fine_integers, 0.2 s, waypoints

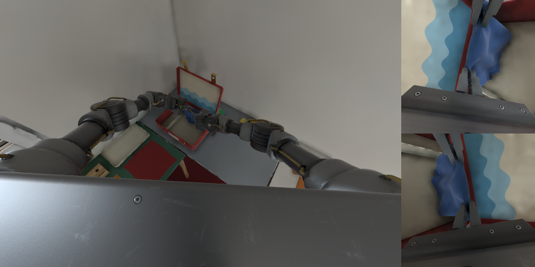R 649 19 151, 72 0 -69, 64 -38 66, 8. L 705 115 151, 45 -51 -73, -64 39 -66, 5. Base. Head 3 61. Camera 116 3 863, 48 3 -88, 5 -100 0
64896,1900,15129,21207,14148,9004,821,70502,11510,15108,-12615,24680,-10581,491,0,0,0,534,10659

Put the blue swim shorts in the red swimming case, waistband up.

63828,2564,13523,21511,14257,8893,675,69498,12161,13513,-12802,24912,-10249,0,0,0,1,541,10656
